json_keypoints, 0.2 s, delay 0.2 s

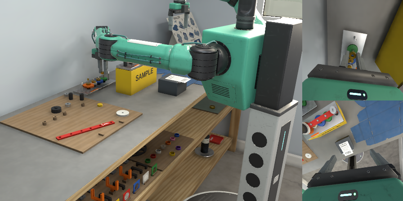R 489 -112 1184, 0 0 -100, 0 -100 0, 110. L 769 162 936, 0 -1 -100, -97 -24 0, 23. Base. Camera -630 1278 1496, 63 -68 -38, -72 -69 3
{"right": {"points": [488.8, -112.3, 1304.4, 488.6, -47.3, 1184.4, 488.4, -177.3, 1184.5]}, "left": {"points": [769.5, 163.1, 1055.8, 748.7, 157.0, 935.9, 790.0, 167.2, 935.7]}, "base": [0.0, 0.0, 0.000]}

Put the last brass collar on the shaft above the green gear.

{"right": {"points": [488.7, -112.1, 1304.4, 488.6, -47.2, 1184.4, 488.4, -177.2, 1184.5]}, "left": {"points": [770.8, 159.6, 1046.4, 760.9, 156.2, 926.5, 780.3, 161.0, 926.4]}, "base": [0.1, 0.0, 0.000]}
